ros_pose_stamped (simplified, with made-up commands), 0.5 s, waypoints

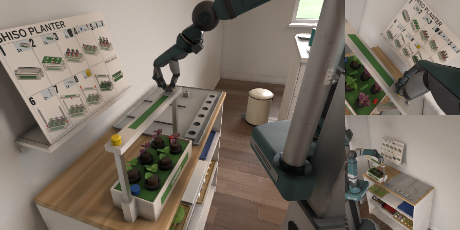R 204 464 1148, 0 0 -100, 32 95 0, 0, tips 16 38 124, 22 46 124, 4 59 125. Base. Camera -466 497 1438, 86 -6 -51, -9 -100 -4
pose: {position: {x: 0.2040, y: 0.4643, z: 1.1482}, orientation: {x: 0.164, y: 0.986, z: -0.001, w: 0.001}}
gripper: {position: 0.0001}
thumb: {thumb_x: 0.0165, thumb_y: 0.0376, thumb_z: 0.1236}
index: {index_x: 0.0225, index_y: 0.0461, index_z: 0.1239}
middle: {middle_x: 0.0043, middle_y: 0.0593, middle_z: 0.1252}
base: {forward: 0.0000, left: 0.0000, turn_left: 0.000}

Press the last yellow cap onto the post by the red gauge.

pose: {position: {x: 0.2035, y: 0.4643, z: 1.1429}, orientation: {x: 0.165, y: 0.986, z: -0.001, w: 0.001}}
gripper: {position: 0.0000}
thumb: {thumb_x: 0.0173, thumb_y: 0.0528, thumb_z: 0.1175}
index: {index_x: 0.0201, index_y: 0.0380, index_z: 0.1201}
middle: {middle_x: 0.0042, middle_y: 0.0522, middle_z: 0.1219}
base: {forward: 0.0001, left: 0.0000, turn_left: 0.000}
